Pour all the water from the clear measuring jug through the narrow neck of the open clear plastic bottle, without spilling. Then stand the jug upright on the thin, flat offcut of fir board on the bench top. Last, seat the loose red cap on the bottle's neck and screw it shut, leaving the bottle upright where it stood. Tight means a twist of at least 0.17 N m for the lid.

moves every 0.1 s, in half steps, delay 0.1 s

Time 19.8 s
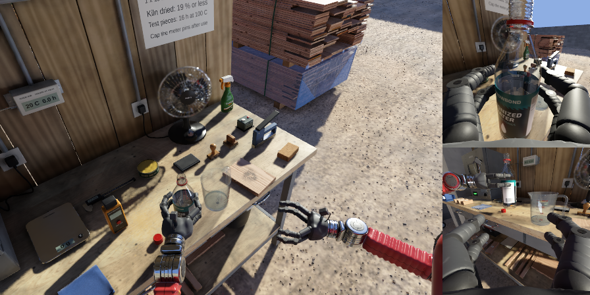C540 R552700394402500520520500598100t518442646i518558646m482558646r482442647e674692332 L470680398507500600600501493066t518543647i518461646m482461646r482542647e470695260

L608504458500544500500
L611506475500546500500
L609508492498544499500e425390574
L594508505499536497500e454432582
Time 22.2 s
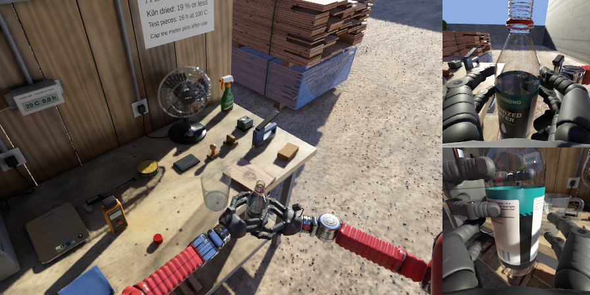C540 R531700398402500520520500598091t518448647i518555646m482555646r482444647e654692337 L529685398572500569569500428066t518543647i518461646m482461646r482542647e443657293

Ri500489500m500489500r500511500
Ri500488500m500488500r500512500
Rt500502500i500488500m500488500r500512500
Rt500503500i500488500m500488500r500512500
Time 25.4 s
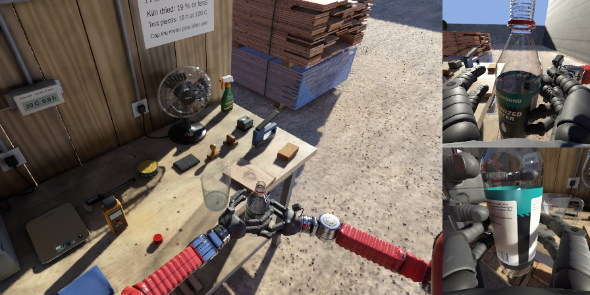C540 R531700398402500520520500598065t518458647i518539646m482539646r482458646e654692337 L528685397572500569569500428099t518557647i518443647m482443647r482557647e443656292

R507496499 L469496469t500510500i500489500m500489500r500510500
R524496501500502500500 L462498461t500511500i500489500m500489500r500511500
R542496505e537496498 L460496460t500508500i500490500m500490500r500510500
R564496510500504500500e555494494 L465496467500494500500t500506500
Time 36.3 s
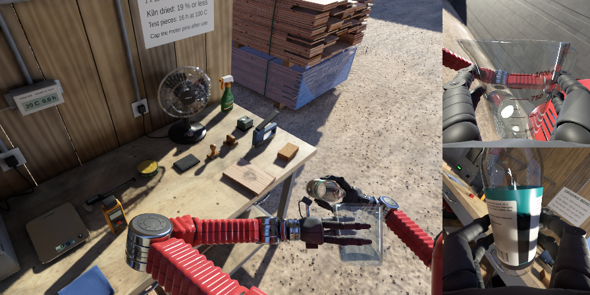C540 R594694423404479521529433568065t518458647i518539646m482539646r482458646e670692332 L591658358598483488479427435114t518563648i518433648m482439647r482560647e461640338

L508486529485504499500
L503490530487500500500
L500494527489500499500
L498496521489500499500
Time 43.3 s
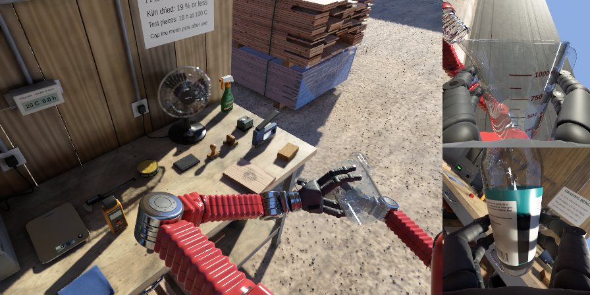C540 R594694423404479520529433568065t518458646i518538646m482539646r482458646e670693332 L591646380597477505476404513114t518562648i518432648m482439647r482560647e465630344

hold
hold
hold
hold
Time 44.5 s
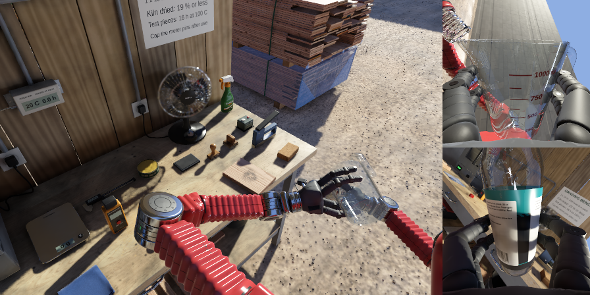C540 R594694423404479520529433568065t518458646i518538646m482539646r482458646e670693332 L591646379597477504477403509114t518562648i518432648m482439647r482560647e465631343

L501510485524500501500
L500512482527500500500
L502510479529500501500
L501506476531500500500
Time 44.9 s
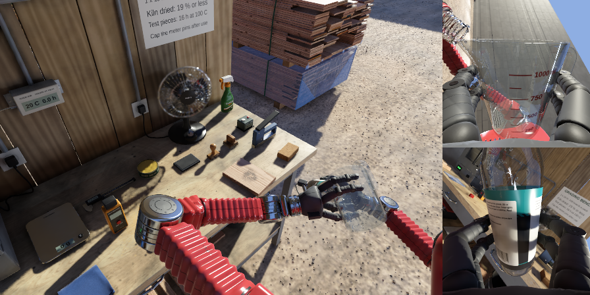C540 R594694423404479521529433568065t518458646i518538646m482539646r482458646e670693332 L591649375597477500477403491114t518562648i518432648m482439647r482560647e464633343

L500504469531500500500
L498502463531498500500
L492502462535496502500
L482504464537494503500
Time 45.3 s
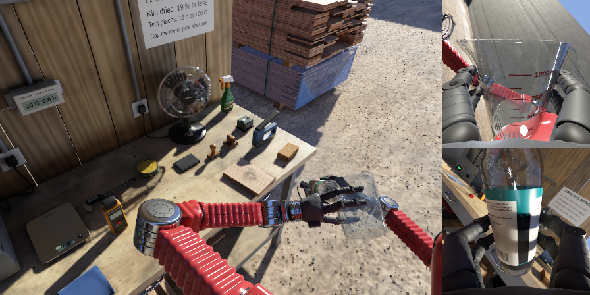C540 R594694423404479520529433568065t518458646i518538646m482539646r482458646e670693332 L591651369598478495478408467114t518562648i518432648m482439647r482560647e462635341

L464510478538490504500
R500498496498500499500 L444520492538484505500
R500500491494502499500 L422532504538476508500
R499500484490504502500 L409540512538470508500
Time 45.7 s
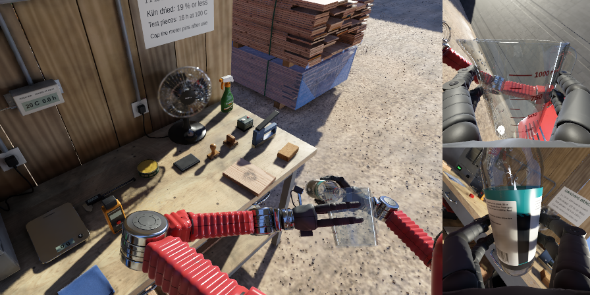C540 R594694423404480521529434569065t518458646i518538646m482539646r482458646e671693331 L582655366599483500486421440114t518562648i518432648m482439647r482560647e453637329

R501500476486504502500e528512471 L404542521538468508500
R501502471481506502500 L408542532538468510500
R502506470479506503500 L417538546532468512500
R501506467476506504500 L426534555529466514500
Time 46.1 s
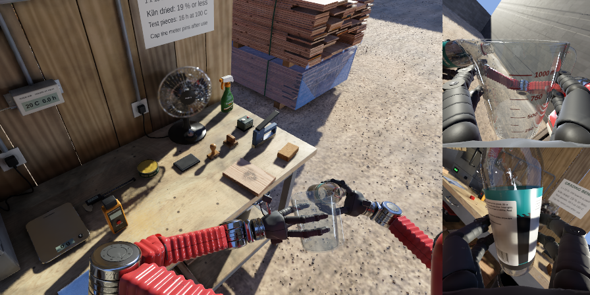C540 R594695418405482527533444576065t518458646i518538646m482539646r482458646e677697324 L561665372597488520509442419114t518562648i518432648m482439647r482560647e445638312

R502504470476508504500 L433530567523464516500
R501506467476508504500 L438528579521462517500
R501506467477506502500 L441526582521462517500
R501506467477506502500 L439528586521460517500e504508506
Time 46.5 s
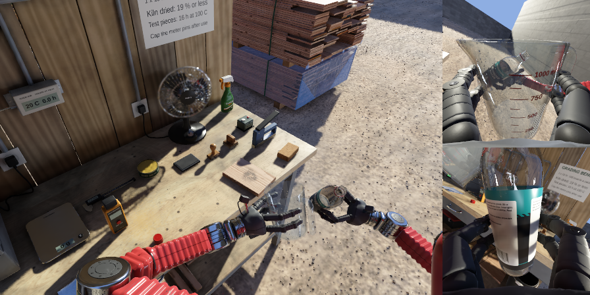C540 R594697412407485535538457582065t518458646i518538646m482539646r482459646e682699317 L548672386591493541535458416114t518562648i518432648m482439647r482560647e443639309

R500504469478506504500 L443528588521460517500
R500504469478506504500 L448526586518462518500
R502506470477506502500 L458524589514464516500
R503506468477508502500 L468520596513464515500
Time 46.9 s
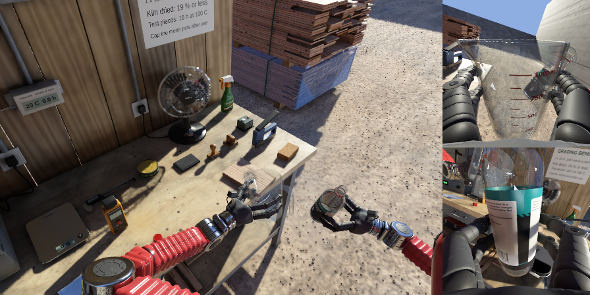C540 R594699405410491542543476587065t518458646i518538646m482539646r482459646e691698310 L533679409574496568565479427114t518562648i518432648m482439647r482560647e445644313

R501506467476508504500 L483518601509466513500
R501504467476506504500 L492516606505466512500
R500502473479506503500 L500512607504468511500e545536563
R500502478484504501500 L503512606504470511500e551528568
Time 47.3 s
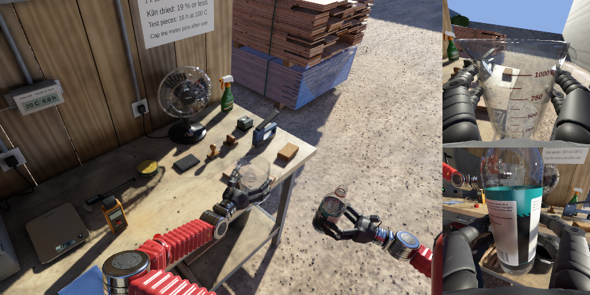C540 R595701398413497548548493587065t518458646i518538646m482539646r482459646e698695306 L528684432555498583583490445114t518563648i518432648m482439647r482560647e453652324

R500500482488502501500 L503512609504470511500e560528572
R501500489493502501500 L504514607503470508500e567524572
L507518597503474508500
L508522582502480505500
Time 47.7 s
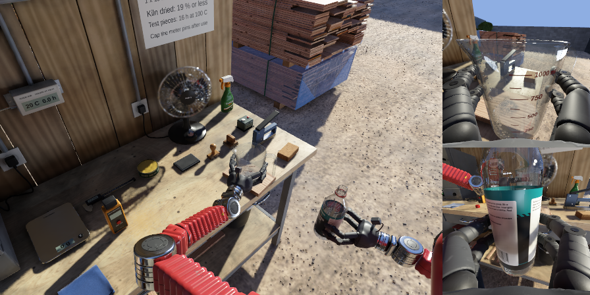C540 R595702396414501551551500586065t518458646i518538646m482539646r482459646e701693306 L528688456536500593593498464114t518563648i518432648m482439647r482560647e467658339

R499496497 L509532567501488503500
L512536553500494500500
L512536538
L512532526
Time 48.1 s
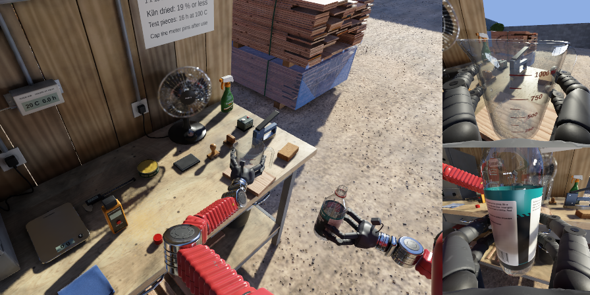C540 R595702396414501551551500586065t518458646i518538646m482539646r482459646e701693306 L529695469529500596596501471114t518563648i518432648m482439647r482560647e477663345

L506526514
L504522506
L502516501
L503510499
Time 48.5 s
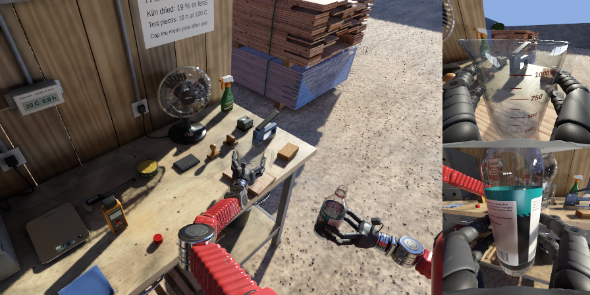C540 R595702396414501550550500586065t518458646i518538646m482539646r482459646e701693306 L530702473529500596596500471114t518563648i518432648m482439647r482560647e484666348

L500504500
L501500498
hold
hold
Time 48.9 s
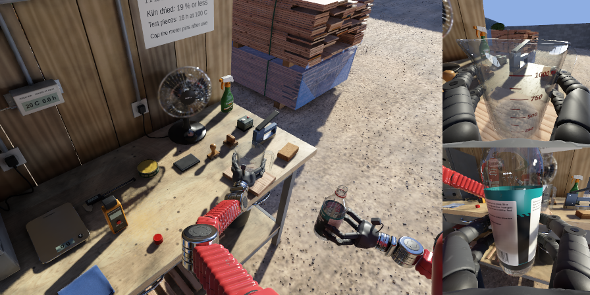C540 R595702396414501550550500586065t518458646i518538646m482539646r482459646e701693306 L530704473529500596596500471114t518563648i518432648m482439647r482560647e486667349

hold
L501500498t500491501i500509502m500517502r500486501
Lt499500500i500500501m500500501r500500501
Lt500501500i500499500m500499500r500501500
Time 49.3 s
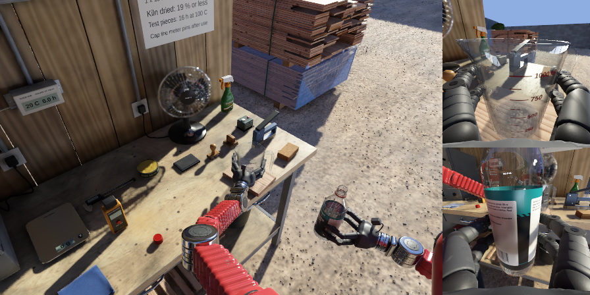C540 R595702396414501550550500586065t518458646i518538646m482539646r482459646e701693306 L531704473528500596596500472115t518563648i518432648m482439647r482560647e486667349

hold
Lt500500501i500501501m500501500r500500501
L498498499t500500501i500500501m500499500r500501500
Lt500504500m500495500r500504500
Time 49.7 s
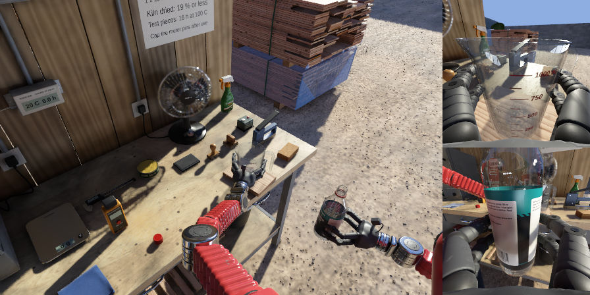C540 R595702396414501550550500586065t518458646i518538646m482539646r482459646e701693306 L531705473529500596596500471120t518565648i518429647m482437647r482562647e486667349

Lt500509499i500499500m500489500r500512499
Lt500510498i500498500
Lt500505499i500498499m500495500r500507500
hold
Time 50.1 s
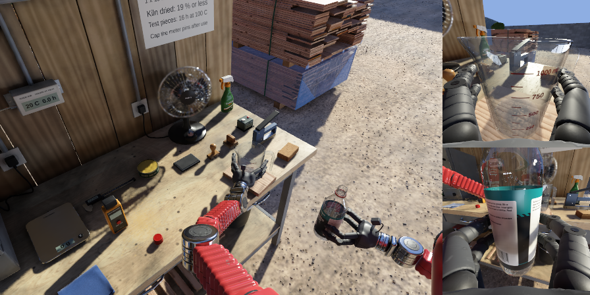C540 R595702396414501550550500586065t518458646i518538646m482539646r482459646e701693306 L530705473529500596596500471126t518575647i518427647m482426647r482574646e486667349

Lt500499500i500499499
hold
hold
hold
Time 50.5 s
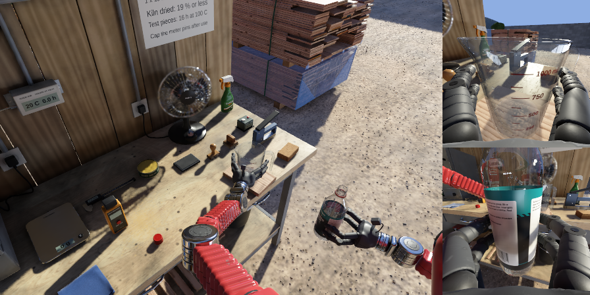C540 R595702396414501550550500586065t518458646i518538646m482539646r482459646e701693306 L530705473529500596596500471126t518574647i518426647m482426647r482574647e486667349

hold
hold
hold
hold
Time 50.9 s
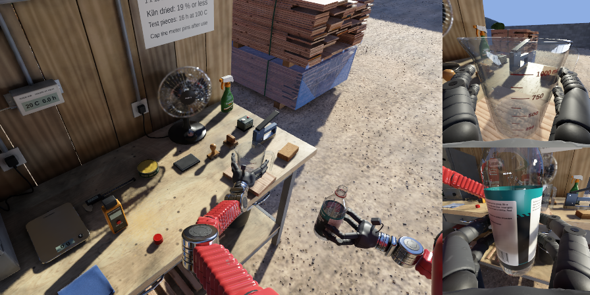C540 R595702396414501550550500586065t518458646i518538646m482539646r482459646e701693306 L530705474529500596596500471126t518574647i518426646m482426647r482574647e486667349

L500496496
L496496485
L491494469
L484490447
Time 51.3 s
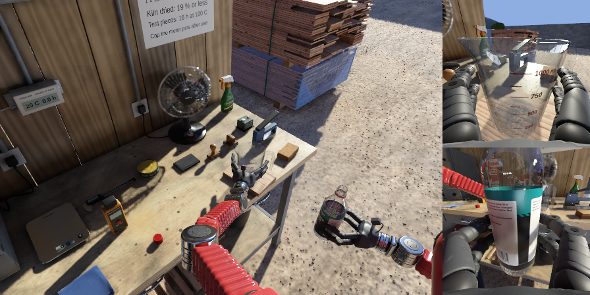C540 R595702396414501550550500586065t518458646i518538646m482539646r482459646e701693306 L530705472528500596596500472126t518574647i518426646m482426647r482574647e485667348

L479486431
L478478424e431482454
L478466424e431472454
L481462435e444472461
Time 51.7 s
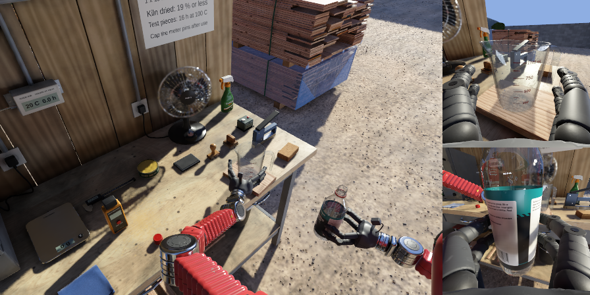C540 R595702396414501550550500586065t518458646i518538646m482539646r482459646e701693306 L526702459528500596596500472126t518574647i518426646m482426647r482574647e471665339

L488468453
L496478473
L499490488
hold
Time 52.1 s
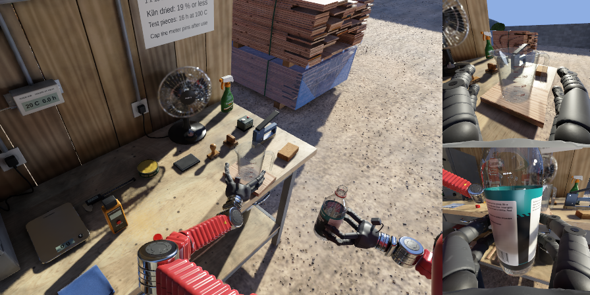C540 R595702396414501550550500586065t518458646i518538646m482539646r482459646e701693306 L523696448528500596596500472126t518574647i518426646m482426647r482574647e462660332

hold
hold
hold
hold
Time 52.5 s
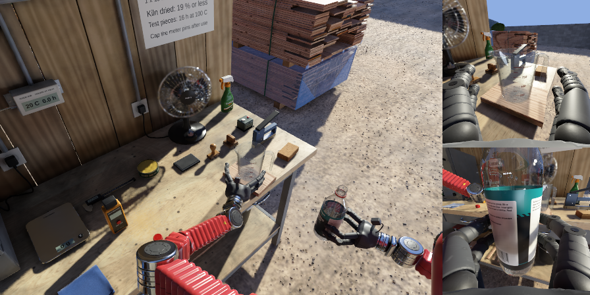C540 R595702396414501550550500586065t518458646i518538646m482539646r482459646e701693306 L523696448528500596596500472126t518574647i518426646m482426647r482574647e462660332

L500496500
hold
L500496500
hold
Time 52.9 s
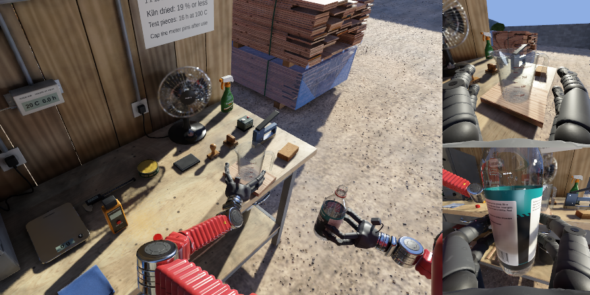C540 R595702396414501550550500586065t518458646i518538646m482539646r482459646e701693306 L523696448529500596596500471126t518574647i518426646m482426647r482574647e462660332

hold
L497490492499498497500t500496500i500504500m500503500r500496500
L491484487496498496500t500493500i500507500m500507500r500493500
L479478479486496488500t500490500i500510500m500510500r500490500
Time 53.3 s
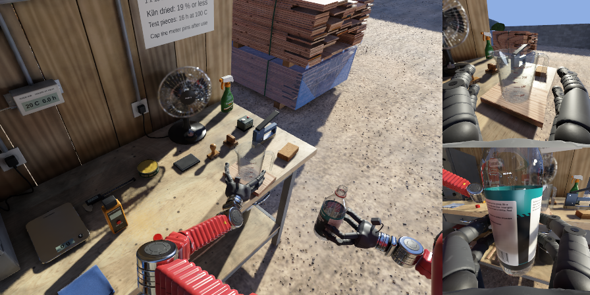C540 R595702396414501550550500586065t518458646i518538646m482539646r482459646e701693306 L523695448528500596596499472126t518573647i518427647m482427647r482573647e462660332

L470476471479494480500t500490500i500510500m500510500r500490500
L460476464470494471500t500491500i500511500m500510500r500490500
L451480460462492465500t500493500i500511500m500511500r500490500
L445482461457490461500t500495500i500511500m500510500r500490500
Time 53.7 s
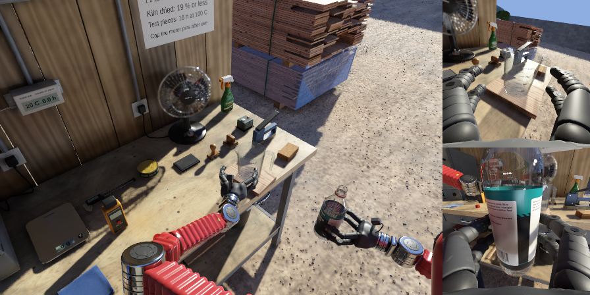C540 R595702396414501550550500586065t518458646i518538646m482539646r482459646e701693306 L517692442525512596596481477105t518561647i518439647m482439647r482561647e455653326

R499496497 L445486461455488460500t500495500i500511500m500510500r500490500
R496496498 L448488465458486463500t500494500i500512500m500511500r500490500
R492496498 L454490468462486468500t500493500i500512500m500511500r500489500
R482498500500498500500 L455494469464484469500t500492500i500512500m500511500r500489500
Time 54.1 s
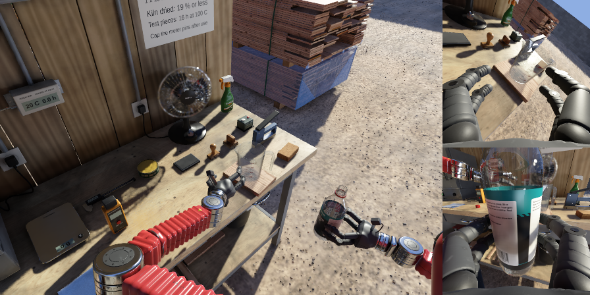C540 R594702395414501550550500586065t518458646i518538646m482539646r482459646e701693306 L505689434523535591587450497085t518554647i518453647m482451647r482549647e447641317

R473498500499494502500 L453496470463480470500t500491500i500511500m500511500r500489500
R467498499499494502500 L453498470462476472500t500491500i500505500m500505500r500495500
R460498500500494500500 L454498468462474472500t500491500i500504500m500505500r500495500
R451496500500492500500 L452498467460472469500t500492500m500504500r500496500
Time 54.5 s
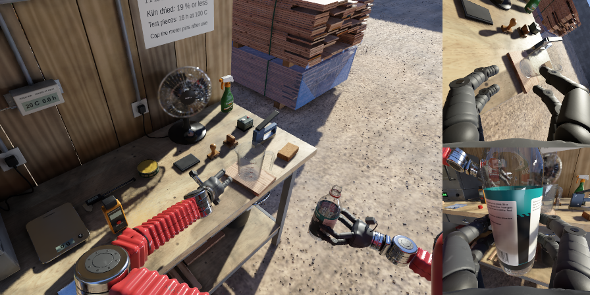C540 R589703396412500548548501588065t518458646i518538646m482539646r482459646e698694309 L494689427520553582572435524062t518543647i518465647m482463647r482537647e444632311

R447498498500490500500 L450502466460470469500t500495500
R445500499500490500500 L449504463461466471500t500495500e493486483
R443498498500490500500 L447508462459462475500t500495499i500507499m500507499r500493499e495486488
R445496499500490500500 L446512464460460478500t500498500i500501500m500500499r500499500
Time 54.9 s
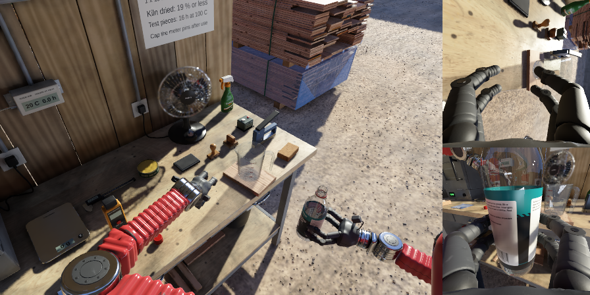C540 R577703395409500541541501591065t518458646i518538646m482539646r482459646e691695315 L483691419517571568547433558053t518536647i518467647m482467647r482534647e442629306

R445500499498490499500 L446514464461458480500t500499500
R444498501498490499500 L446514464462456481500i500497500m500497500
R445498499500490500500 L448516465463456484500r500502500
R445498499500492500500 L445520466462454486500
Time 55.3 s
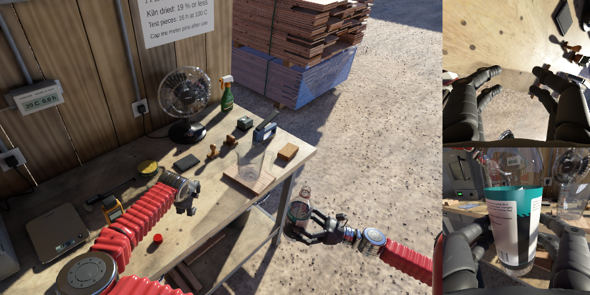C540 R565703395406500534534501594065t518458646i518538646m482539646r482459646e682695322 L471694411511586549514450585049t518533647i518468647m482468646r482532647e441628305

R451498500501492498500 L445522466464452491500
R460498500500494500500 L445524466467450495500
R473496500500496500500 L448526465468450497500
R483496498500496500500e489500513 L446526464467450499500e511492528
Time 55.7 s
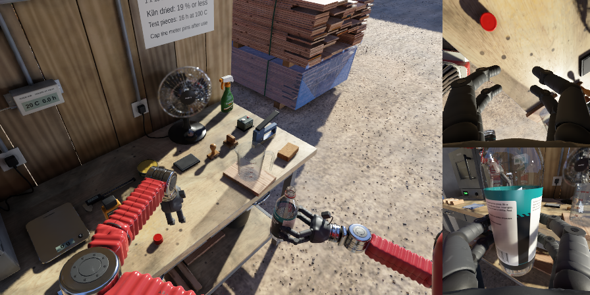C540 R554703395404500529529501596065t518458646i518538646m482539646r482459646e674695327 L459700403505596527477474594050t518533647i518467646m482467646r482533647e442628307

R492496498e497500510 L453522470470456501500
L459518475475462501500
L472514479482472500500
L482508487488484501500
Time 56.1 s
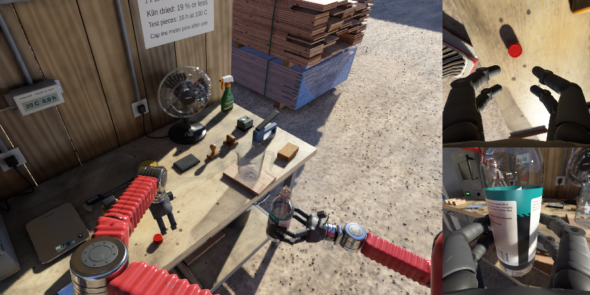C540 R551703395404500527527501596065t518458646i518538646m482539646r482459646e672695329 L448706396500600506445495584050t518533647i518467646m482467646r482533647e444627313

L492502494494492499500
L499500497498498499500
L501498498
hold
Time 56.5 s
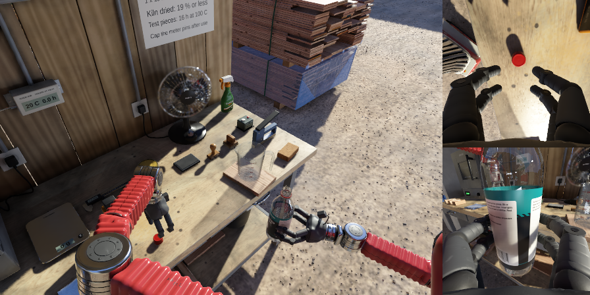C540 R551703395404500527527501596065t518458646i518538646m482539646r482459646e672695329 L446708394500600500439500579050t518533647i518467646m482467646r482533647e445627314

L498498499t500498500i500502500m500502500r500498500
L500506500i500503500m500503500r500496499
L499518502t500492498i500511498m500511498r500488497
L496532503t500498500i500502500m500502500r500498500
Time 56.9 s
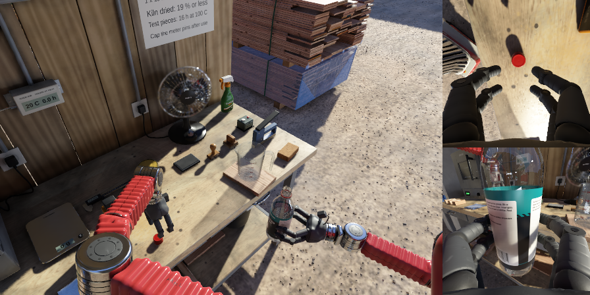C540 R551703395404500527527501596065t518458646i518538646m482539646r482459646e672695329 L446708394500600500439500579047t518532647i518468646m482468646r482532647e445627315

L496540503499502502500
L499542502
L499538502
L500532500t500501500
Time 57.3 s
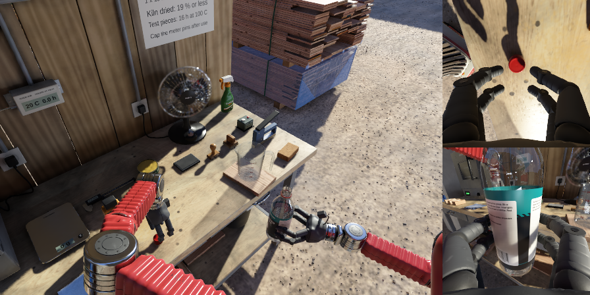C540 R551703395404501527527501596065t518458646i518538646m482539646r482459646e672695329 L445718395500600499440500580042t518529647i518471646m482471646r482529647e447630319

L499528497
L499520497
L501510498
L501502498
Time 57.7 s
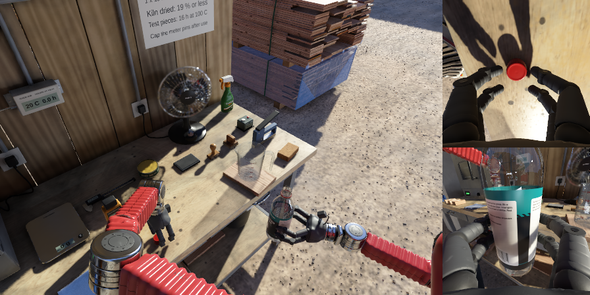C540 R551703395404501527527501596065t518458646i518538646m482539646r482459646e672695329 L445724395500600500440500580044t518530647i518471646m482471646r482530647e447632320

hold
hold
Lt500498500i500501500m500501500r500498500
L500498500t500495500i500505500m500505500r500494500
